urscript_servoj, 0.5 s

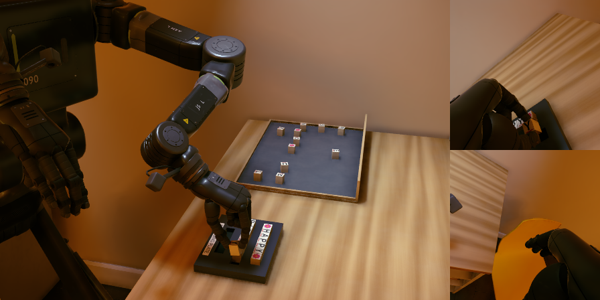R joints 81 68 -66 131 -116 86 -119, 413 -251 245, 0 0 -100, 100 0 0, 96, tips 15 -12 123, 21 106 124, 4 106 125, -13 107 122, -28 104 102. L joints 80 12 -102 88 31 -86 107, 548 24 61, 18 6 -98, -92 -34 -19, 6, tips 15 -31 124, 16 -58 125, 6 -45 63, -10 -42 56, -22 -41 51. Torso joints 307. Base. Camera 1027 -663 619, -54 74 -41, 81 59 0
servoj([1.4131, 1.1783, -1.1454, 2.2926, -2.0285, 1.5001, -2.0780]) # right
rq_move(0) # right
set_thumb([0.015, -0.012, 0.123]) # right
set_index([0.021, 0.106, 0.124]) # right
set_middle([0.004, 0.106, 0.125]) # right
set_ring([-0.013, 0.107, 0.122]) # right
set_little([-0.028, 0.104, 0.102]) # right
servoj([1.3919, 0.2163, -1.7844, 1.5442, 0.5405, -1.5069, 1.8747]) # left
rq_move(240) # left
set_thumb([0.015, -0.031, 0.124]) # left
set_index([0.016, -0.058, 0.125]) # left
set_middle([0.006, -0.045, 0.063]) # left
set_ring([-0.010, -0.042, 0.056]) # left
set_little([-0.022, -0.041, 0.051]) # left
set_torso([0.307])
set_base([0.000, 0.000, 0.0000])

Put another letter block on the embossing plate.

servoj([1.4123, 1.1796, -1.1453, 2.2919, -2.0282, 1.4986, -2.0793]) # right
servoj([1.3662, 0.1924, -1.7923, 1.5095, 0.5224, -1.5245, 1.9005]) # left
rq_move(255) # left
set_thumb([0.016, -0.045, 0.119]) # left
set_index([0.018, -0.045, 0.120]) # left
set_ring([-0.011, -0.042, 0.056]) # left
set_little([-0.021, -0.040, 0.051]) # left
set_base([0.000, 0.000, -0.0003])
